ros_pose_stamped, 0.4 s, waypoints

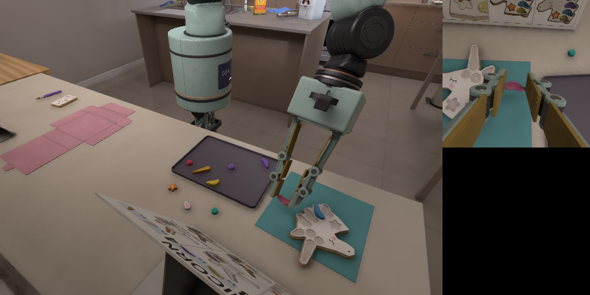R 621 -573 79, -9 -49 -86, -98 19 0, 35. Camera 677 -951 486, -40 67 -62, 86 51 0
pose: {position: {x: 0.6212, y: -0.5733, z: 0.0791}, orientation: {x: 0.616, y: -0.744, z: 0.166, w: 0.201}}
gripper: {position: 0.0346}

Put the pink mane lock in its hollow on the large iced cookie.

pose: {position: {x: 0.6696, y: -0.5776, z: 0.0680}, orientation: {x: 0.521, y: -0.812, z: 0.141, w: 0.222}}
gripper: {position: 0.0290}
